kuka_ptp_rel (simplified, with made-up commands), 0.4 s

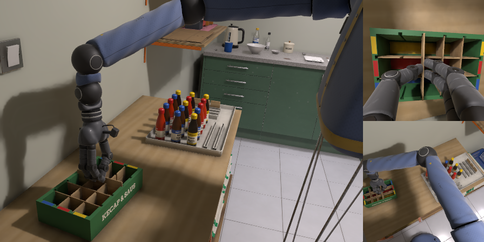R joints 83 7 -108 73 -68 10 73, 771 120 90, -18 12 -98, 11 99 10, 0, tips 0 -11 176, 15 9 177, -15 9 178. Torso joints 920. Base. Camera 288 879 663, 26 -88 -39, -95 -31 7

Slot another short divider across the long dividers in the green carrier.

PTP_REL {A1 -0.88, A2 -0.38, A3 -0.32, A4 -1.11, A5 0.50, A6 -0.32, A7 -0.67}
GRIP(0.1)
SET_thumb({thumb_x 0.0, thumb_y -28.3, thumb_z 14.7})
SET_index({index_x 0.0, index_y 22.7, index_z 11.2})
SET_middle({middle_x 0.0, middle_y 23.1, middle_z 10.2})
